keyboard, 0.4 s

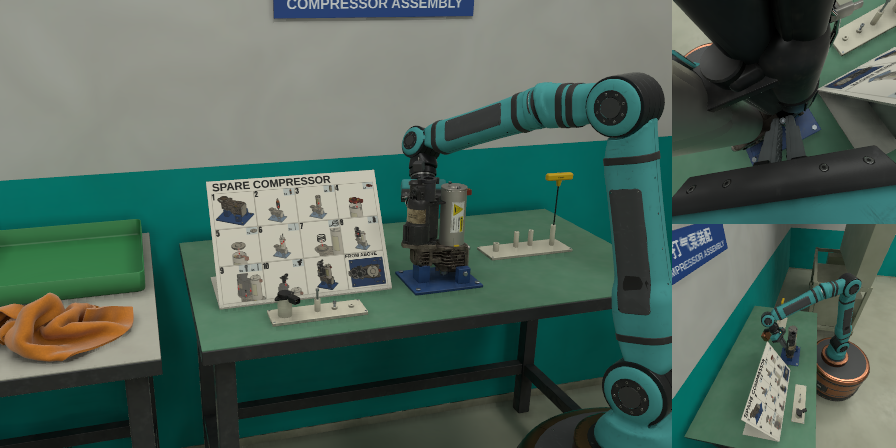R 221 571 1652, -1 82 -57, -100 0 2, 7. Camera 1444, 0 32 95, 100 0 0

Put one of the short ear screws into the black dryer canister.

> z14
